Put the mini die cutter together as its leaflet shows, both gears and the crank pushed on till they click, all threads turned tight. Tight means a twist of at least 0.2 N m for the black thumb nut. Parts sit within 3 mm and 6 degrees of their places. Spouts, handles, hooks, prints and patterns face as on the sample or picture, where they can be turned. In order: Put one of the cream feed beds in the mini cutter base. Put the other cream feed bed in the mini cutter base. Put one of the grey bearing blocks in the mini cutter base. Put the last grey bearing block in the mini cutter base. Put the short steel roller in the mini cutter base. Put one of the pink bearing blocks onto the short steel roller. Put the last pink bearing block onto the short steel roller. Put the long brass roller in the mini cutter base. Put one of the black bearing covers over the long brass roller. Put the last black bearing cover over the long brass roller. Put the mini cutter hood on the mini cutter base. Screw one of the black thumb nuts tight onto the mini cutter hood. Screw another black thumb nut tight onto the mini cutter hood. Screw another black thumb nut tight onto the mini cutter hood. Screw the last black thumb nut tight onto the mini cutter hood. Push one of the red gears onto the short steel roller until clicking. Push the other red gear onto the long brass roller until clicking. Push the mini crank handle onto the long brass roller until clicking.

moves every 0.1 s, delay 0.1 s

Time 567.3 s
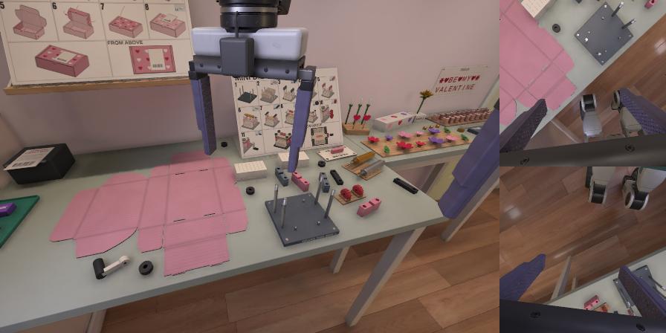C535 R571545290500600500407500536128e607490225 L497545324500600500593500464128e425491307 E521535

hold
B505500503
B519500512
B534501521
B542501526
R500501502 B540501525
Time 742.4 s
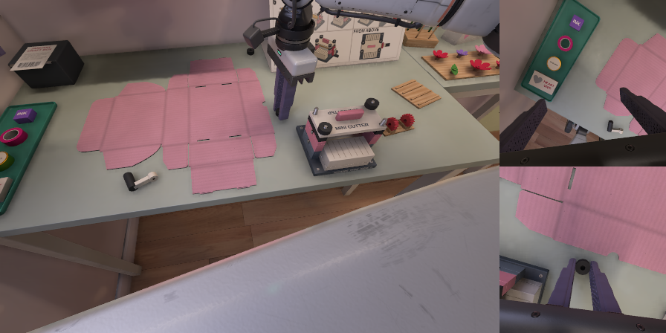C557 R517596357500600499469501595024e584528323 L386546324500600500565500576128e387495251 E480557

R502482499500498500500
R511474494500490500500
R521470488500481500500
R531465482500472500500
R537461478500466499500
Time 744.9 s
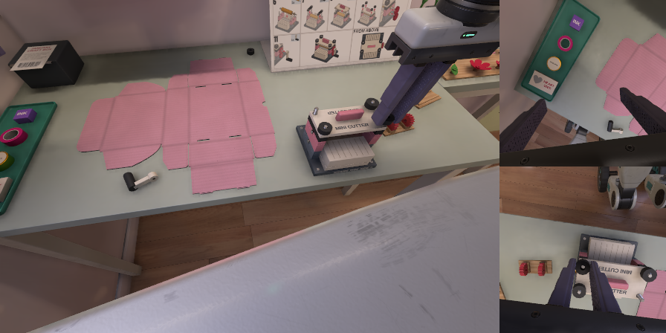C557 R561573326500600500401500485024e623529289 L386546324500600500565500576128e387495251 E480557

hold
hold
R500501500500524500500
R500501500500547500500
R500501500500555500500
R500501500500556500500e500497498
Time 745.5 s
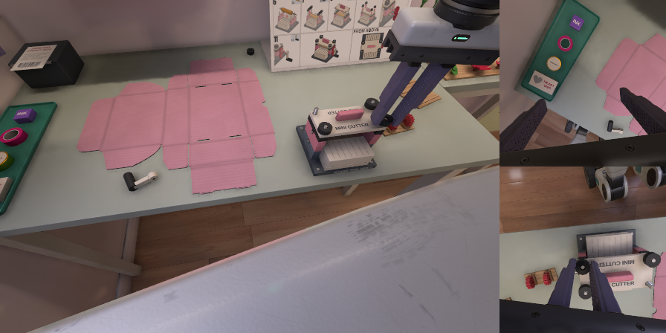C557 R561573326500600500402500519024e623529289 L386546324500600500565500576128e387495251 E480557

R500501500500556500500
R500501500500555500500
R500501500500555500500
R500501501500556500500
R500501501500556500500
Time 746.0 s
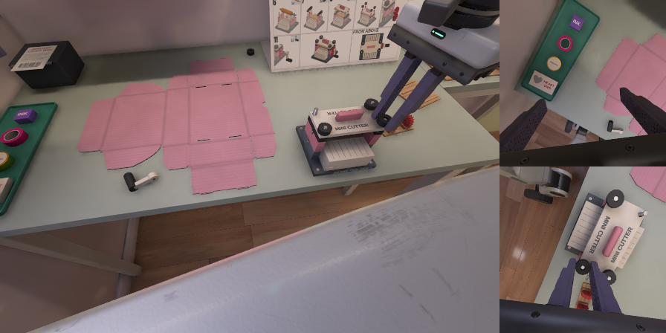C557 R561573326500600500468500595024e623529289 L386546324500600500565500576128e387495251 E481557

R500501501500555500500
R500501501500555500500
R500501501500556500500
R500501501500556500500
R500501501500555500500e500497499 Le501500500
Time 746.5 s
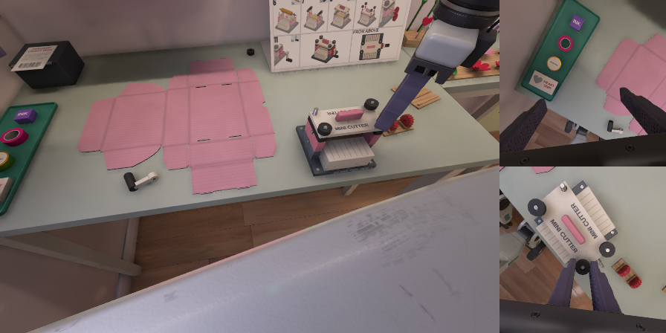C557 R561573326500600500567500574024e623529289 L386546324500600500565500576128e387495251 E480557

R500500501500555500500
R500500501500556500500
R500500501500556500500
R500500501500555500500
R500500501500555500500
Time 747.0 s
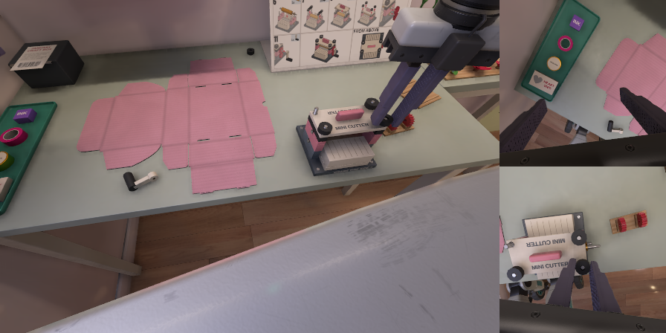C557 R561573326500600500598500479024e623528289 L386546324500600500565500576128e387494251 E480557

R501500501501556500500
R501500501501556500500
R501500501500556500500 L500500500
R501500501500555500500
R501500501500551500500e500497498
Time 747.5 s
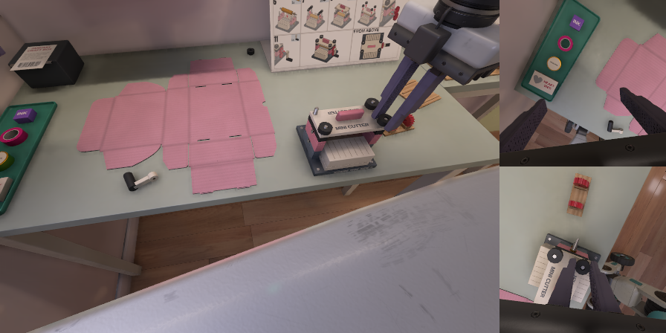C557 R561573326500600500530500404024e623528289 L386546324500600500565500576128e387494251 E481557

R501500501500532500500
R501500501500512500500
hold
hold
R501500501500499500510
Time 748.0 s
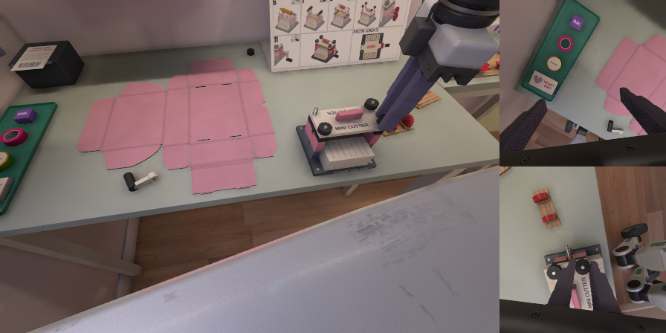C557 R561573326500600500480500402024e623528289 L386546324500600500565500576128e387494251 E480557

R501500501500499500508
hold
hold
R500500500500496500500
R500500499500475500500
R500500500500452500500
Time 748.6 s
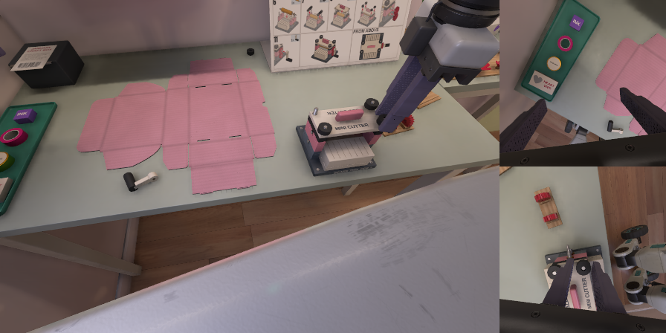C557 R561573326500600500488500401032e623528289 L386546324500600500565500576128e387494251 E480557

R500500500500443500500
R500500500500441500500
R500500500500441500500
R500500500501441500500
R500500500501441500500
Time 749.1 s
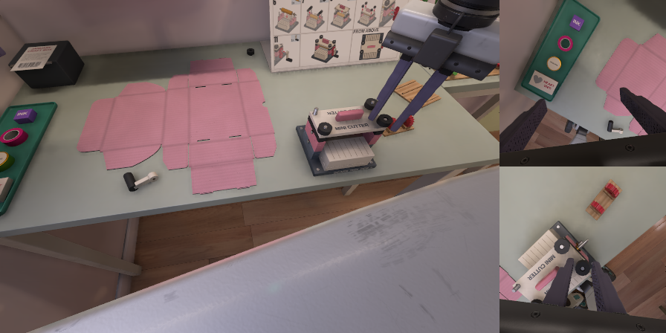C557 R561573326500600500582500442032e623528289 L386546324500600500565500576128e387494251 E480557

R500500500500441500500
R500500500500441500500e499498499
R500500500500441500500
R500500500500441500500
R500500500500441500500
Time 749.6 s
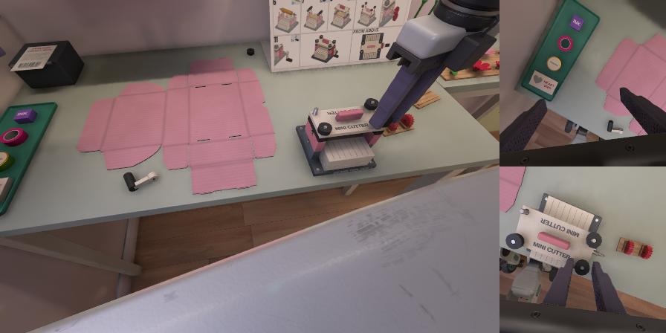C557 R561573326500600500587500549032e623528289 L386546324500600500565500576128e387494251 E481557

R500500500500441500500
R500500500500441500500
R500500500500441500500
R500500500500441500500
R500500500500441500500e499498499
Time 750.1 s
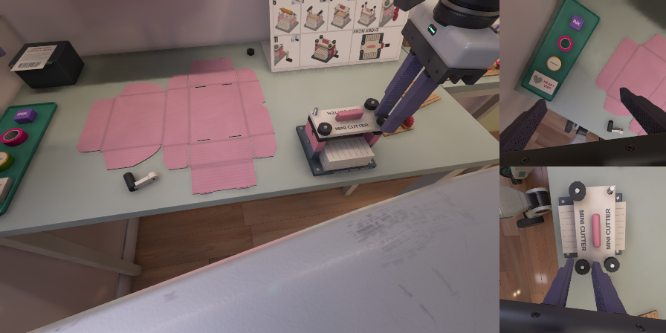C557 R561574326500600500494500600032e623529289 L386546324500600500565500576128e387494251 E480557

R500500500500441500500
R500500500500441500500
R500500500500441499500
R500500500500441499500
R500500500500445500468
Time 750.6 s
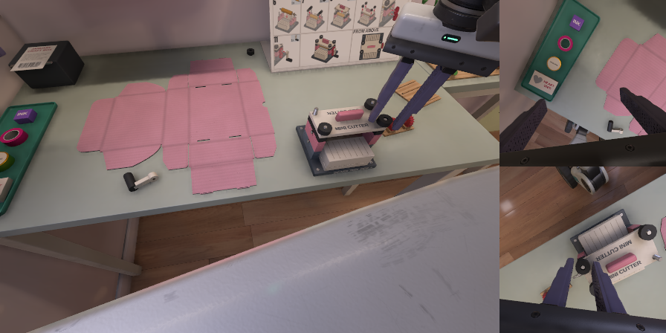C557 R561573326500600500407500538032e623529289 L386546324500600500565500576128e387494251 E480557

R500500500500466500500
R500500500500488500500
hold
hold
hold
R500500500500504500500
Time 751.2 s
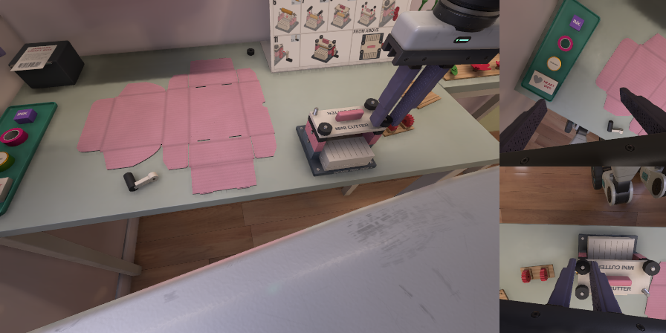C557 R561573326500600500400500497024e623529289 L386546324500600500565500576128e387494251 E480557

R500500500500525500500
R500500500500548500500
R500500500500557500500e500497498
R500500500500558500500
R500500500500559500500
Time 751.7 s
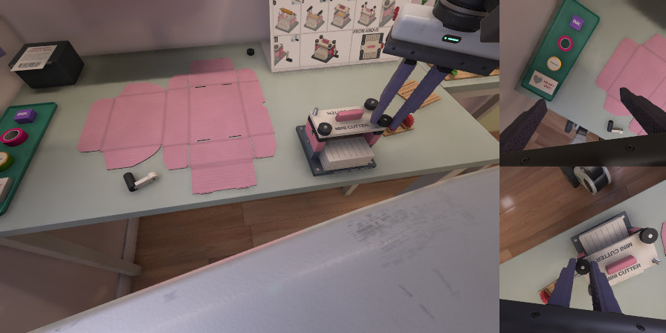C557 R561574326500600500415500553024e623529289 L386546324500600500565500576128e387494251 E480557

R500500500500559500500
R500500501500559500500
R500500501500559500500
R500500501500560500500
R500500501500560500500
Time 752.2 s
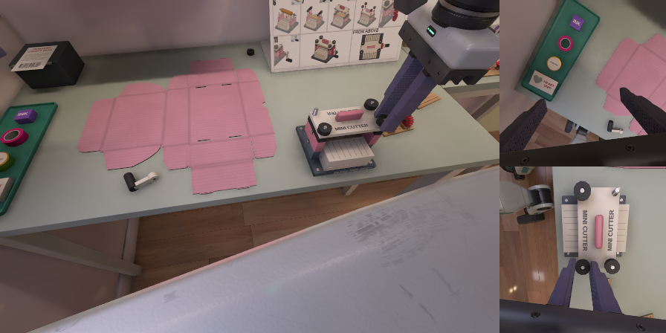C557 R561574326500600500511500599024e623529289 L386546324500600500565500576128e387495251 E480557

R500500501500559500500
R500500501501559500500
R500500501501559500500e501497498 Le501500500
R500500501501559500500
R500500501501559500500
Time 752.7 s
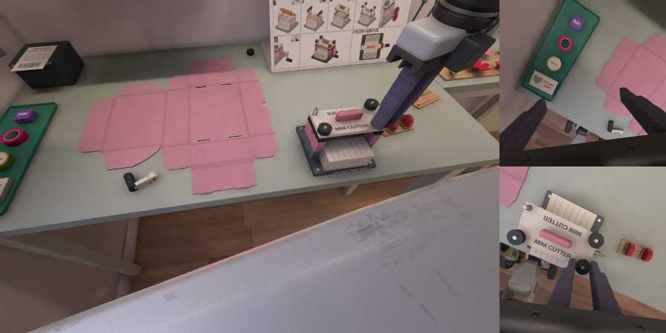C557 R561574326500600500594500533024e623528289 L386546324500600500565500576128e387494251 E480557

R500500501501559500500
R500500501500559500500
R501500501500559500500
R501500501500560500500
R501500501500560500500
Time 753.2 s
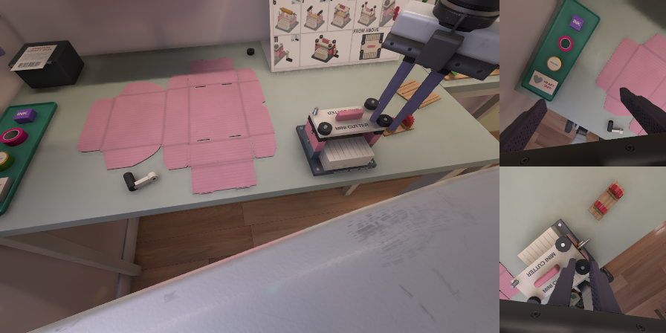C557 R561573326500600500571500430024e623528289 L386546324500600500565500576128e387494251 E480557

R501500501500559500500
R501500501500555500500e499498499
R501500501500534500500
R501500501500512500500
hold
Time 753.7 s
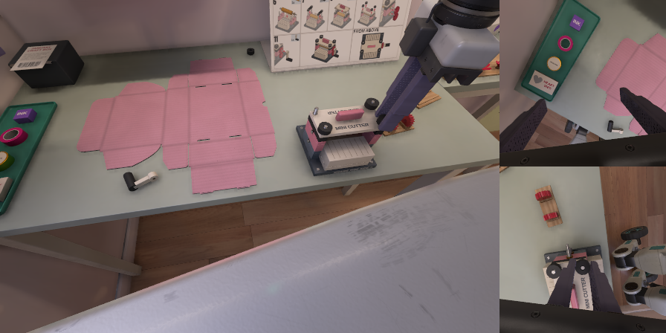C557 R561573326500600500482500402024e623528289 L386546324500600500565500576128e387494251 E480557

hold
R501500501500500499510
R501500501500500499508
hold
hold
